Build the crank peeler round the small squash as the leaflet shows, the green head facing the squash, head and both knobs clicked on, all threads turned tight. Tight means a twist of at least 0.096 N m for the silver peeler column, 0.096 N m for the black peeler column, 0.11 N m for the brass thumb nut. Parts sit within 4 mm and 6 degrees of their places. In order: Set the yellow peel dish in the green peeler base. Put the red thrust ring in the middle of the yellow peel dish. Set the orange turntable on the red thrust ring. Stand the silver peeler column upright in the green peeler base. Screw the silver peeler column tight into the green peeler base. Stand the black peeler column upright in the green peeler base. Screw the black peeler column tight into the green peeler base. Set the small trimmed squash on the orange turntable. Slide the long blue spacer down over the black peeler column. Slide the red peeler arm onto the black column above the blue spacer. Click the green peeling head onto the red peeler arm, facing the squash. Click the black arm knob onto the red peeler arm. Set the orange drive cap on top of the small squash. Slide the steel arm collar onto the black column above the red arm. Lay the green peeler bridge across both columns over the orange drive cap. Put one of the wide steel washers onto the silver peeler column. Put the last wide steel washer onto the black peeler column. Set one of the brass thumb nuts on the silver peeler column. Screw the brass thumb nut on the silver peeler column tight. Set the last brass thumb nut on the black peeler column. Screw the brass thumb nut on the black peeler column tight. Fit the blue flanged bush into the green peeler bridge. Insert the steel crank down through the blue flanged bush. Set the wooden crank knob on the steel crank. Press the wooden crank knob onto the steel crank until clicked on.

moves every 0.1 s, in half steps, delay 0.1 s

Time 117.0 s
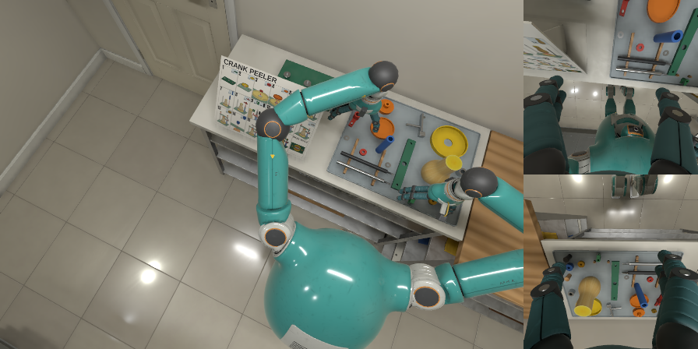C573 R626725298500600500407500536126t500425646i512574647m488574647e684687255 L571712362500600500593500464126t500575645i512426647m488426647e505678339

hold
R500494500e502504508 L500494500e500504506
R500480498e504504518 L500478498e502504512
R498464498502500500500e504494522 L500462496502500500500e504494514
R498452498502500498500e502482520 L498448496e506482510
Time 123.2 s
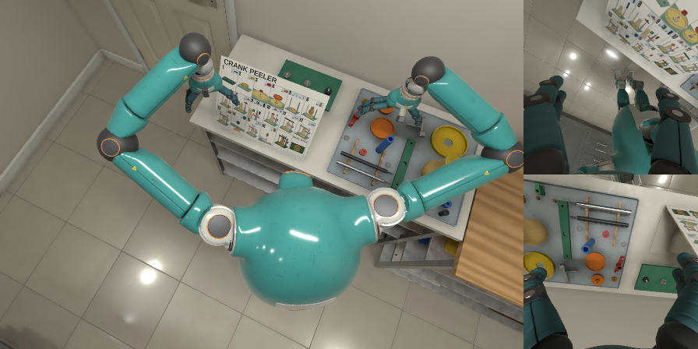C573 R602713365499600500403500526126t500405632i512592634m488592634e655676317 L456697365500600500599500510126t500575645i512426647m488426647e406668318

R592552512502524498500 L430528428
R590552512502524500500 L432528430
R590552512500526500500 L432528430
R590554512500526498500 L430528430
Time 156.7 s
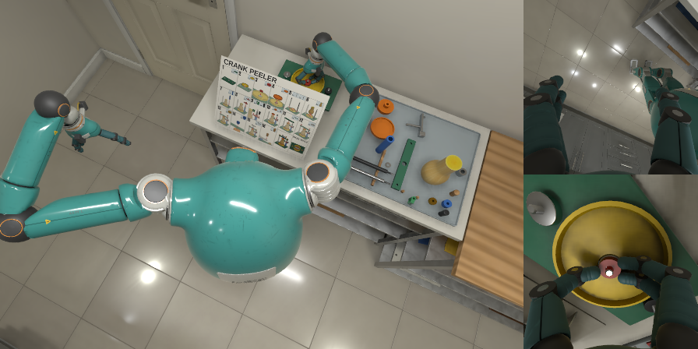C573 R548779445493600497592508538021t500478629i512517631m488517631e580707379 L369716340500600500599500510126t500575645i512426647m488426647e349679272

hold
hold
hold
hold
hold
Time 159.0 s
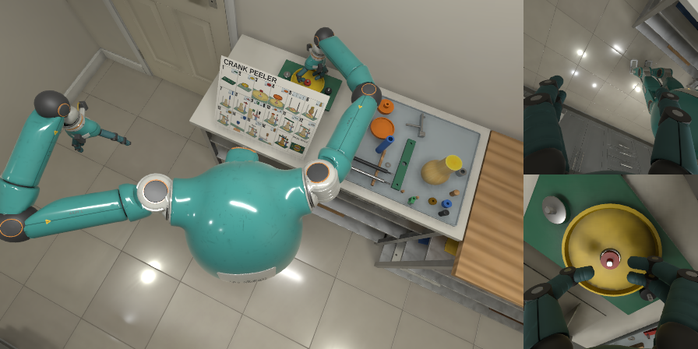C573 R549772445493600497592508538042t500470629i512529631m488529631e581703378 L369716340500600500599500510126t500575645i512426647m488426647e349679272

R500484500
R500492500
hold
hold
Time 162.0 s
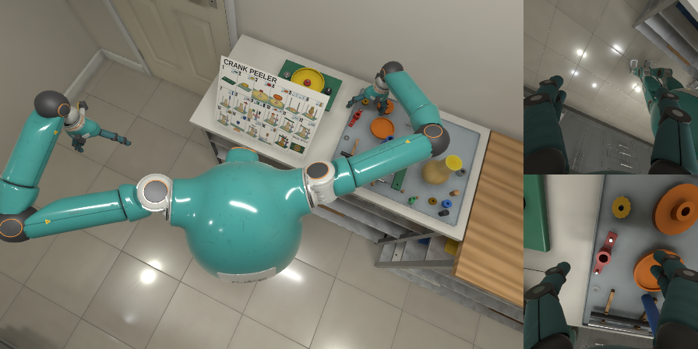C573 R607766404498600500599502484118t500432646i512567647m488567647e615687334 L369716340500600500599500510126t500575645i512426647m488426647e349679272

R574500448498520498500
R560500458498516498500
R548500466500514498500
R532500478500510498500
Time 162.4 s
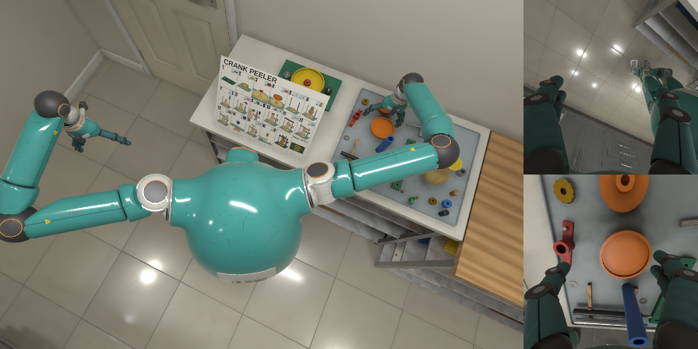C573 R623766392500600500595500469118t500432646i512567647m488567647e617682322 L369716340500600500599500510126t500575645i512426647m488426647e349679272

R518502486
R512502492500502500500
R508500494500502500500
hold
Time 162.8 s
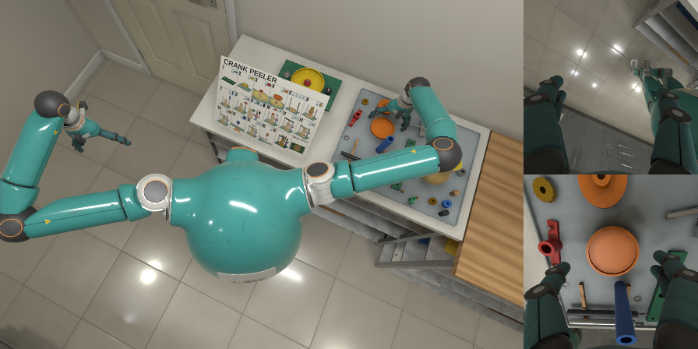C573 R626766390500600500594500466118t500432646i512567647m488567647e617681321 L369716340500600500599500510126t500575645i512426647m488426647e349679272

R502500500
R502500500
hold
hold
R500520500500502500500
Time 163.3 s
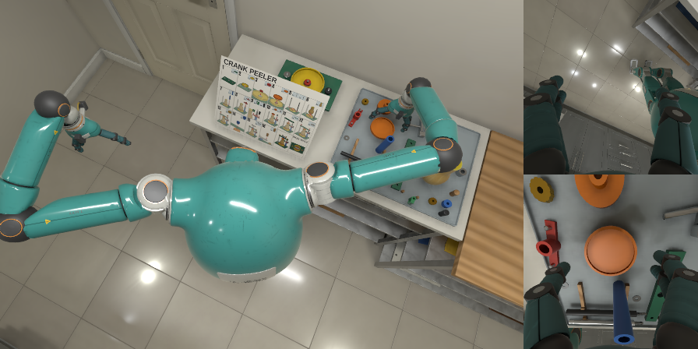C573 R626766390500600500594500466118t500432646i512567647m488567647e617681320 L369716340500600500600500510126t500575645i512426647m488426647e349679272

R500540500
R500550500498502500500
R502546500
R500536500
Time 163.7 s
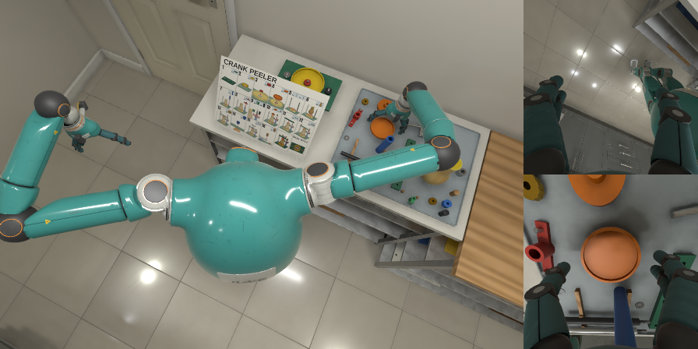C573 R626773390500600499594500465118t500432646i512567647m488567647e617683323 L369716340500600500600500510126t500575645i512426647m488426647e349679272

R500524500
R500514500
hold
hold
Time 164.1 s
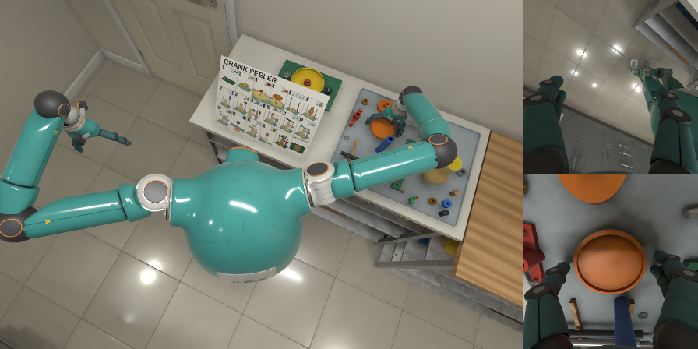C573 R626779390500600499594500465118t500432646i512567647m488567647e617685325 L369716340500600500600500510126t500575645i512426647m488426647e349679272

hold
Rt500505500i500495500m500495500
hold
Ri500495500m500495500
Rt500502500i500496500m500495500
Rt500502500i500495500m500495500
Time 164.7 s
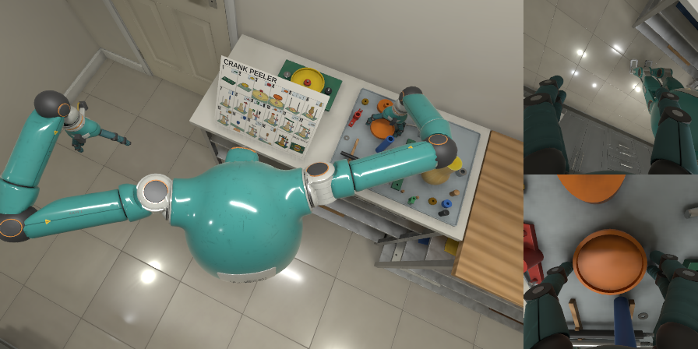C573 R626779390500600499594500465108t500437646i512562647m488561647e617685325 L369716340500600500599500510126t500575645i512426647m488426647e349679272

Rt500502500m500495500
Rt500503500i500495500m500495500
Rt500503500i500495500m500495500
Rt500504500i500495500m500495500
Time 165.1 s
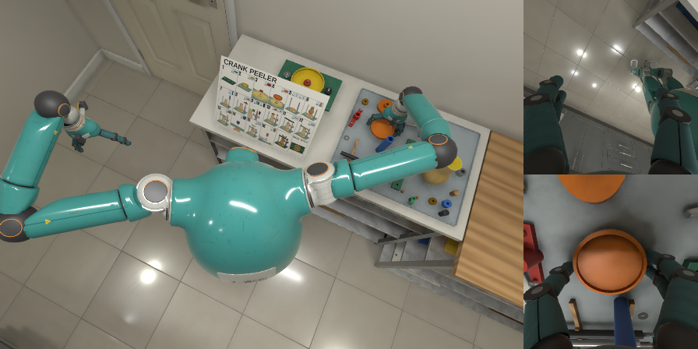C573 R626779390500600499594500465099t500440646i512557647m488555647e617685325 L369716340500600500599500510126t500575645i512426647m488426647e349679272

Ri500495500m500495500
Rt500499500i500495500m500500501
Rt500501500i500499500m500499500
Rt500508500i500496500m500494500
Rt500516501i500491501m500489500
Rt500520500i500487500m500486500
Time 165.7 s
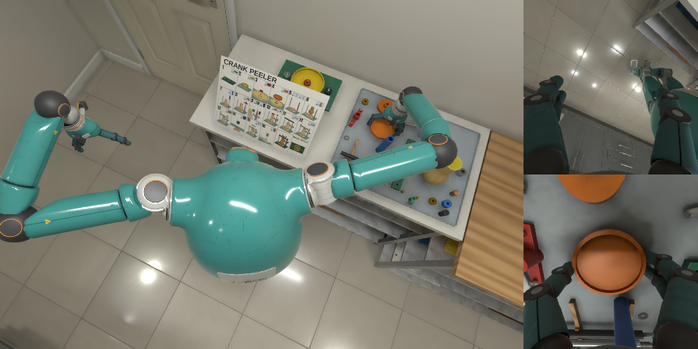C573 R626779390500600499594500465093t500442646i512552647m488553647e617685325 L369716340500600500600500510126t500575645i512426647m488426647e349679272

Rm500485500
R498486500t500520500i500485500m500483500
R496464500t500519500
R486440506500498500500
R470424516500496500500
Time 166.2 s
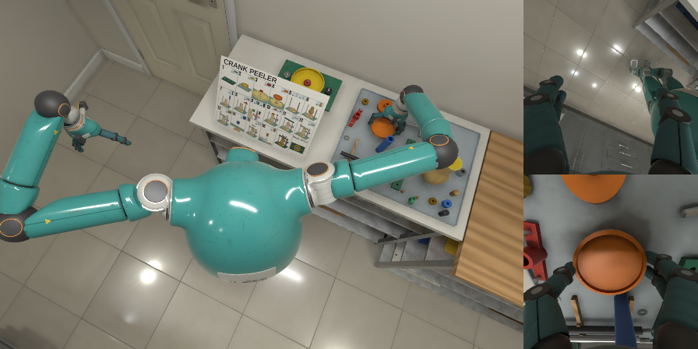C573 R626776390500600499594500465092t500443646i512552647m488553647e617684323 L369716340500600500600500510126t500575645i512426647m488426647e349679272

R452424526500494500500
R434438538
R422460546500494500500
R414480550500492500500
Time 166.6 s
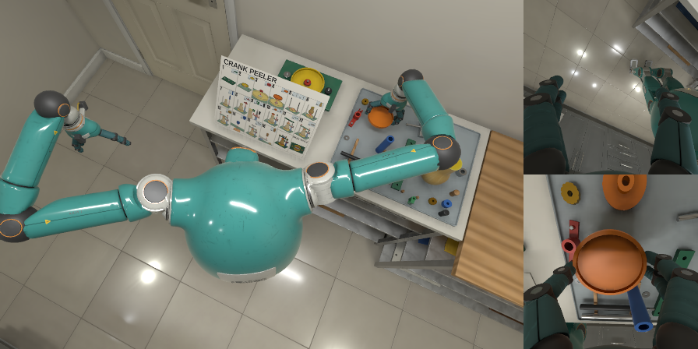C573 R616760395500600500595500468092t500443645i512552647m488553647e617682323 L369716340500600500599500510126t500575645i512426647m488426647e349679272

R410494552500492500500e488518558
R410502554500492500500e484518566
R412506554500492502500
R412516552498494502500
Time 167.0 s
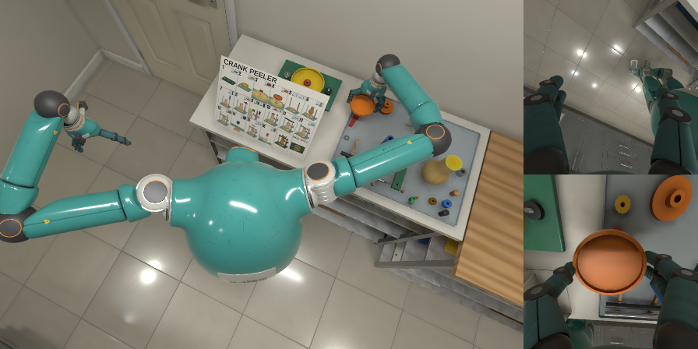C573 R597758407501600500596500473092t500443645i512552647m488553647e614685335 L369715340500600500599500510126t500575645i512426647m488426647e349678271

R412506554500494500500
R410512552500494500500
R410514550502494500500
R412512552502494500500
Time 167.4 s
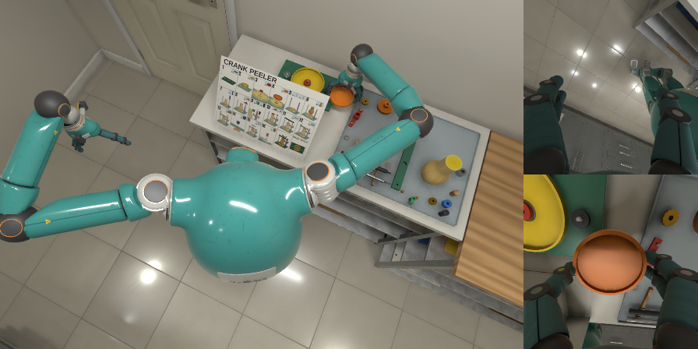C573 R577761418500600499598500478092t500443645i512552647m488553647e608692351 L369716340500600500599500510126t500575645i512426647m488426647e349679272

R414512552500494500500e446516570
R412512552500492500500
R416512548
R428510542502494500500
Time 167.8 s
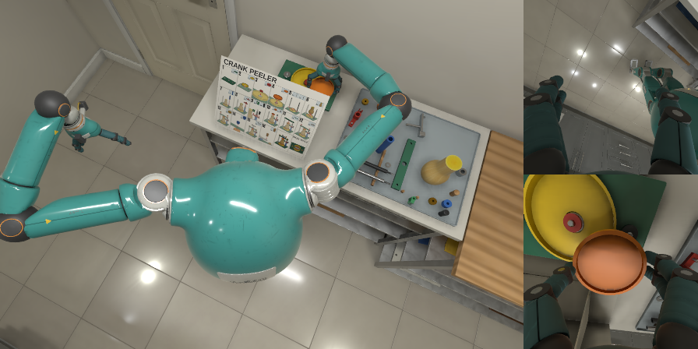C573 R556764431500600499599500484092t500443645i512552647m488553647e593697369 L369716340500600500600500510126t500575645i512426647m488426647e349679272

R440508536
R452506530500496500500
R466504520
R478504512
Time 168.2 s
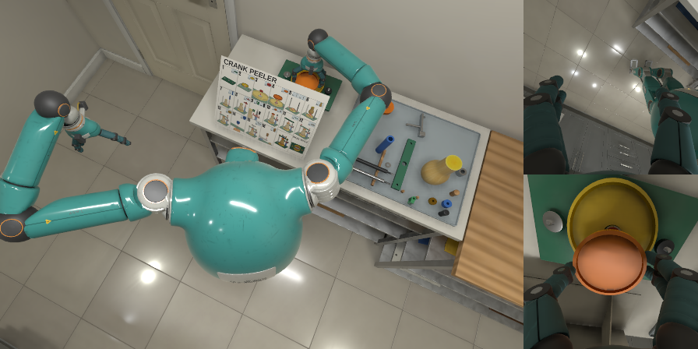C573 R544766438500600499599499486092t500443645i512552647m488553647e585699376 L369716340500600500599500510126t500575645i512426647m488426647e349679272

R488502506
R492500504
R494500504
R498500502500498500500
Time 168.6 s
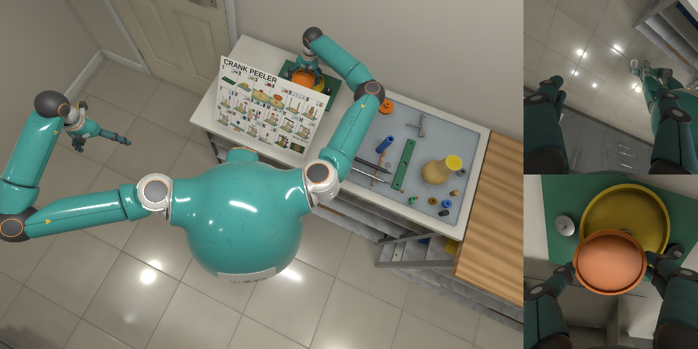C573 R541766440500600500599500486092t500443645i512552647m488553647e581700378 L369716340500600500600500510126t500575645i512426647m488426647e349679272

R500500500
hold
hold
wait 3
R516502510
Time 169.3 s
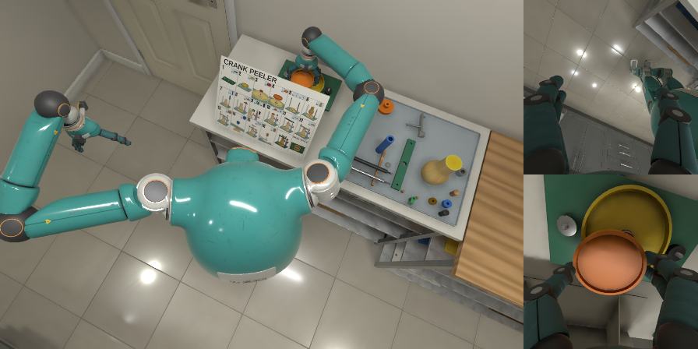C573 R540766440500600500599500487092t500443645i512552647m488553647e581700378 L369716340500600500600500510126t500575645i512426647m488426647e349679272

R530502518502500502500
R534504522
R532504520502500502500
R520508514
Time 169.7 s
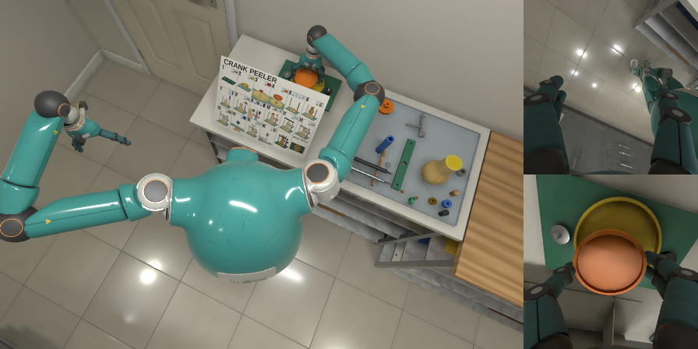C573 R546767443500600500599500487092t500443645i512552647m488553647e582701378 L369716340500600500600500510126t500575645i512426647m488426647e349679272

R510512506
R502510502
hold
R500500500
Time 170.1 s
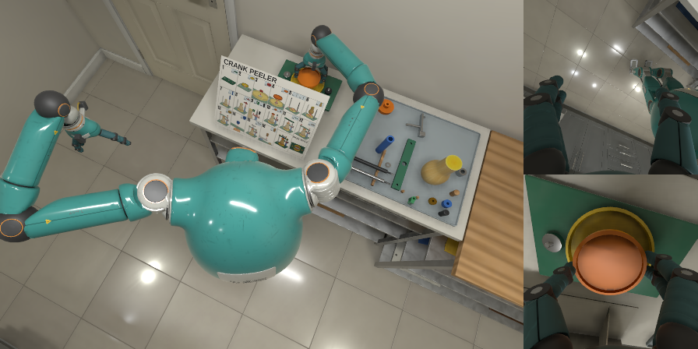C573 R548769445499600501599501487092t500443645i512552647m488553647e582703378 L369716340500600500599500510126t500575645i512426647m488426647e349679272

hold
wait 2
R500502500
R502504500
R502506500
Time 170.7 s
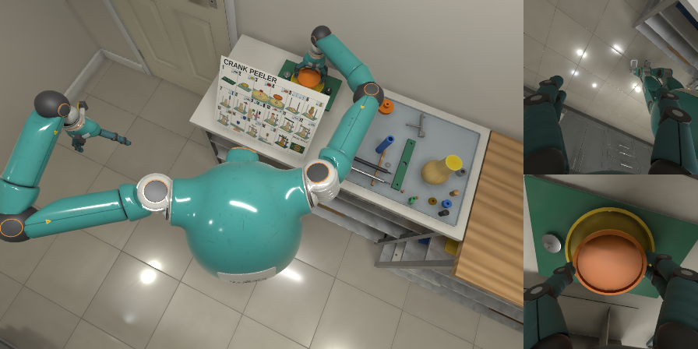C573 R549770445499600501599501487092t500443645i512552647m488553647e582703378 L369716340500600500599500510126t500575645i512426647m488426647e349679272

R500506500
R498506500500500498500
R500506500
R500506500
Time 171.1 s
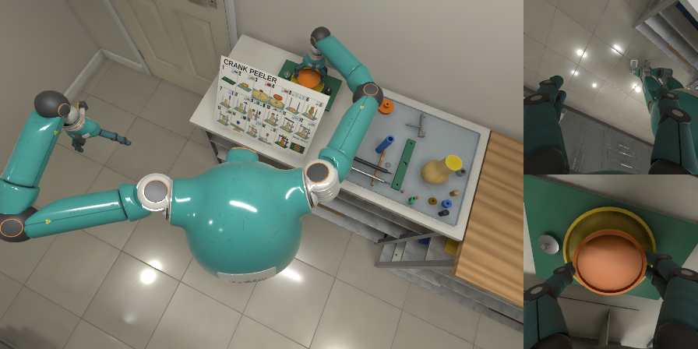C573 R549771445500600501599500487092t500443645i512552647m488553647e581703378 L369716340500600500599500510126t500575645i512426647m488426647e349679272

R500508500
R500506500
R500504500
R500504500e498494500
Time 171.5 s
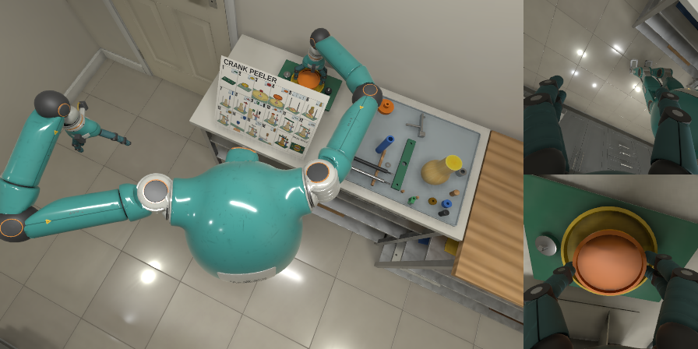C573 R549772445500600501599500487092t500443645i512552647m488553647e581704378 L369716340500600500600500510126t500575645i512426647m488426647e349679272

R500504500
R502504500
R500506500
R500500500
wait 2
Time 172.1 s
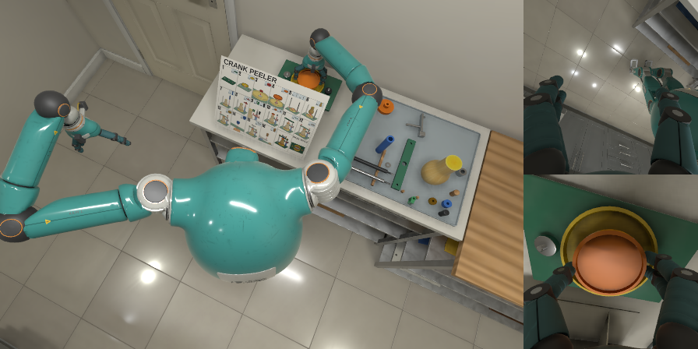C573 R549773445500600501599500487092t500443645i512552647m488553646e581703378 L369716340500600499599500510126t500575645i512426647m488426647e349679272

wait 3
Rt500513501i500491500m500489500
Rt500503500i500498500m500497500
Rt500499500i500501500m500501500
Rt500498500i500502500m500502500
Rt500497500i500503500m500503500
Rt500496500i500506500m500506500
Rt500493500i500509500m500509500
Rt500496500m500507500
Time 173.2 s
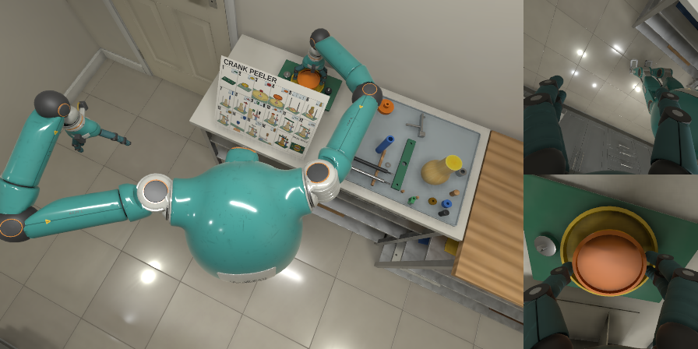C573 R549773445500600501599500487100t500439645i512556647m488557646e581703378 L369716340500600500599500510126t500575645i512426647m488426647e349679272

hold
hold
Rt500501500
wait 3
R500494500
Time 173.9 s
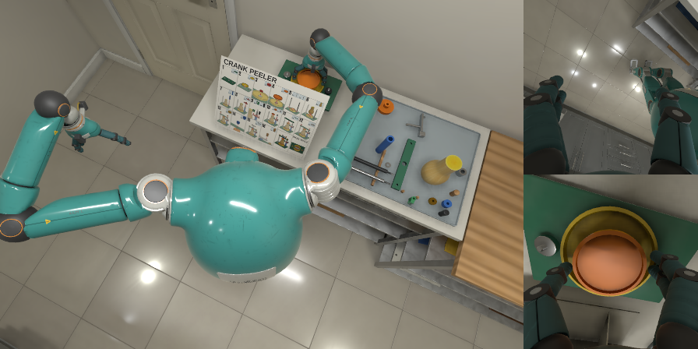C573 R549773445500600501599500487111t500435645i512563647m488563646e581703378 L369716340500600500599500510126t500575645i512426647m488426647e349679272

R500480500
R500462500
R500450500
R500448498
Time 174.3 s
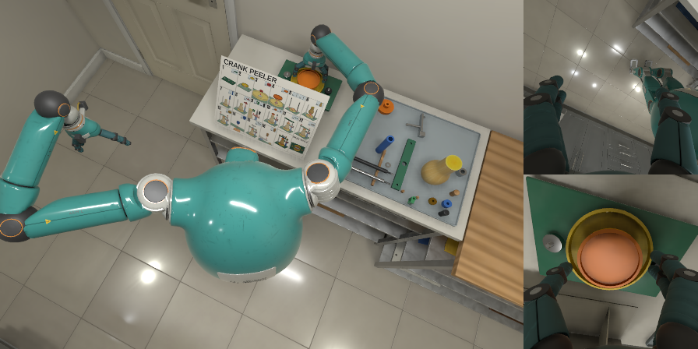C573 R549767445500600501599500487111t500435645i512563647m488563646e581701378 L369716340500600500599500510126t500575645i512426647m488426647e349679272

R500454498
R500466500
R500476500
R500484500
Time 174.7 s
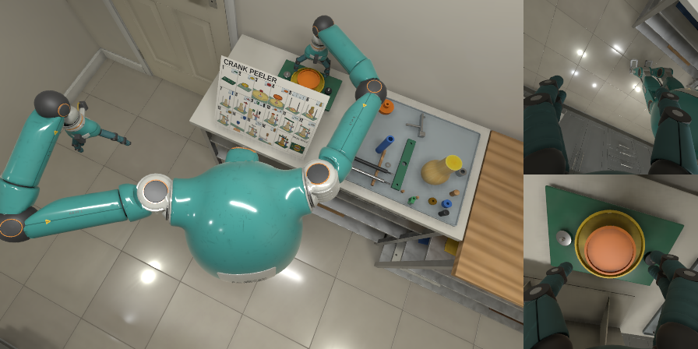C573 R549758445500600501599500487111t500435645i512563647m488563646e582697377 L369716340500600500599500510126t500575645i512426647m488426647e349679272

hold
hold
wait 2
B500504500
B500510500
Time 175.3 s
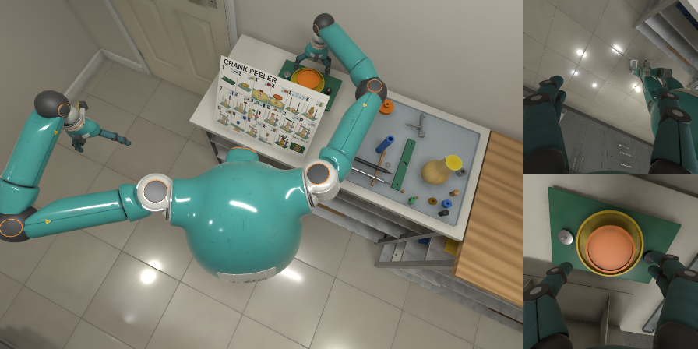C573 R549756445500600501599500487111t500435645i512563647m488563646e581696377 L369716340500600500600500510126t500575645i512426647m488426647e349679272

B500516500
B500521500
B500526501
B499529501
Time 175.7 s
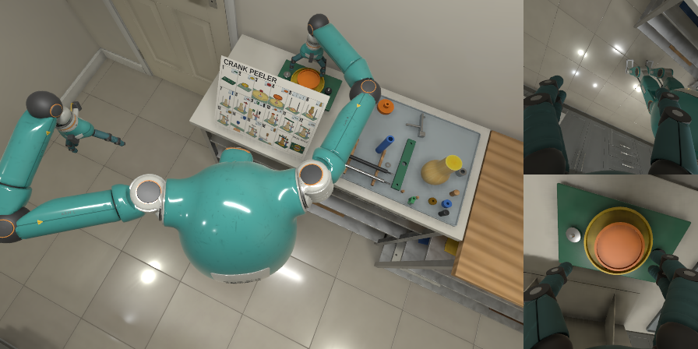C573 R542756444500600501599500487111t500435645i512563647m488563646e575696377 L363716339500600500599500510126t500575645i512426647m488426647e343679271

B499532500
B500535500
B500536501
B500535501
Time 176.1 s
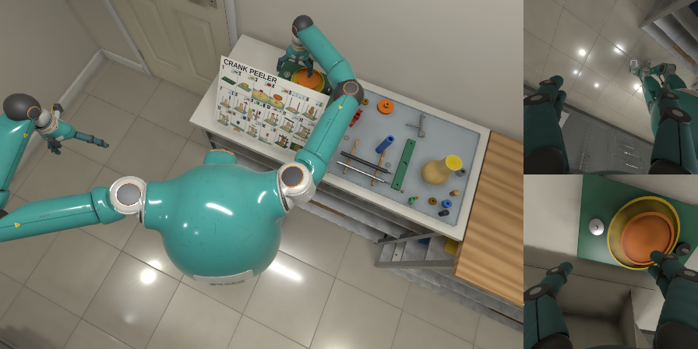C573 R529756443500600501599500487111t500435645i512563647m488563646e561696375 L349716337500600500599500510126t500575645i512426647m488426647e329679269

B500533500
B500531500
B499528501
B499525501
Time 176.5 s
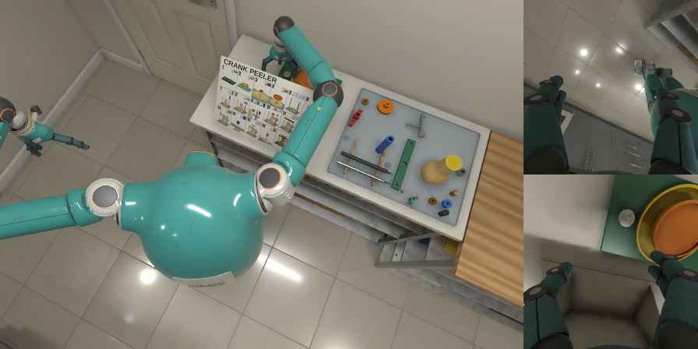C573 R513756441500600501599500488111t500435645i512563647m488563646e546696374 L334716336500600500599500510126t500575645i512426647m488426647e314679268

B500520500
B500514500
B500508500
hold
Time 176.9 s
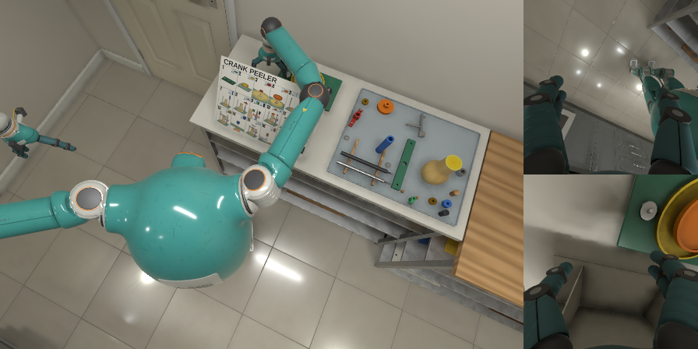C573 R504756440500600501599500488111t500435645i512563647m488563646e537696373 L325716334501600500599500510126t500575645i512426647m488426647e305679266

hold
hold
hold
hold
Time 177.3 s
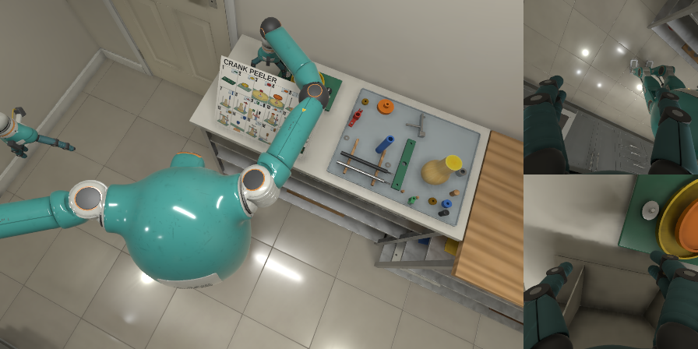C573 R504756440500600501599500488111t500435645i512563647m488563646e537696373 L325716334500600500599500510126t500575645i512426647m488426647e305679266

R516500490498506500500t500506500i500494500m500494500
R536502478498514500500t500513500i500488500m500488500
R560504464496524502500i500488500m500488500
R576506454494532502500t500508500i500488500m500488500
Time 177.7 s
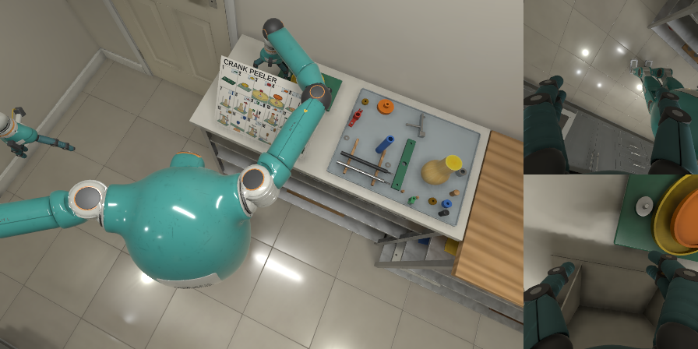C573 R507756438500600500599500483100t500441645i512558647m488558647e540696371 L324716334500600500599500510126t500575645i512426647m488426647e305679266

R586504448494534502500t500505500i500488500m500488500
R590504446494536502500t500504500i500488500m500488500
R590504446492538504500t500506500i500488500m500488500
R590506444492538504500t500508500i500488500m500488500
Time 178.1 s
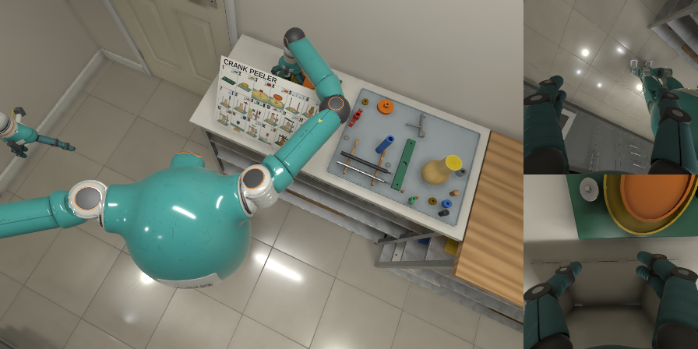C573 R525757427498600496591500458077t500450645i512543647m488543646e553695359 L324716334500600500599500510126t500575645i512426647m488426647e305679266

R592506444494538504500t500509500i500488500m500488500
R590506444494536504500t500509500i500488500m500488500e540480436
R588504442494536504500t500512500i500494500m500490500
R586504438494538504500t500512500i500495500m500495500
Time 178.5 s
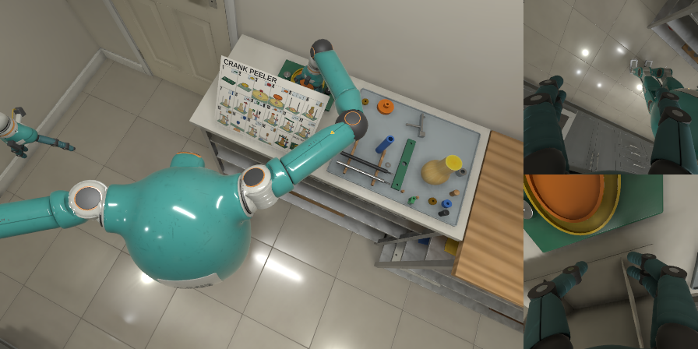C573 R545759415493600493576501435053t500459645i512529647m488530647e564692346 L324716334500600500599500510126t500575645i512426647m488426647e305679266

R582506436496538504500t500512500i500496500m500497500
R582506432496536506500t500501500i500498500m500498500
R578506428496536506500t500505499i500493499m500493499
R572504426496538506500t500502500i500499500m500499500
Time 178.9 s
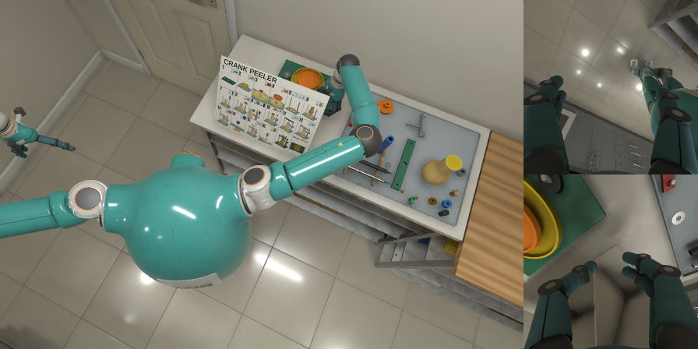C573 R563760400487599492554500416035t500471645i512524647m488524647e570688331 L324716334500600500599500510126t500575645i512426647m488426647e305679266

R568504424496538506500t500507499i500496499m500497499
R568506420498538506500t500502500i500502500m500502500
R566506416498538506500t500502500i500498500m500499500
R562504412498536506500t500500501i500502501m500502501
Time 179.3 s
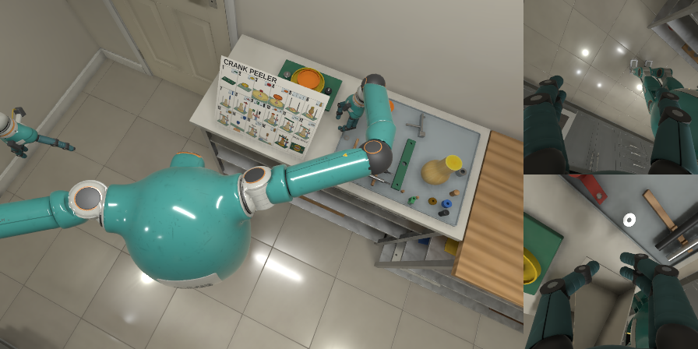C573 R578761383481598495528500404028t500476645i512521646m488521646e572681317 L324716334500600500599500510126t500575645i512426647m488426647e305679266

R560504410498536506500
R558506410500538506500
R558506410500538506500i500501500m500501500e492480452
R558506410500536508500e494488456
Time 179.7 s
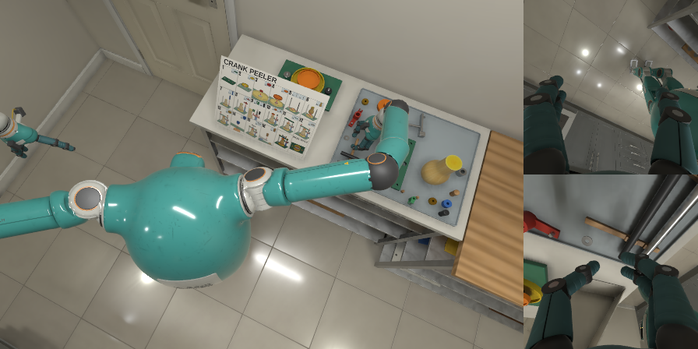C573 R593762361475597501496500400030t500475646i512522647m488522647e571673302 L324716334500600500599500510126t500575645i512426647m488426647e305679266

R554506414500534508500
R550504420500532506500
R542504432500528504500
R534502446502522502500
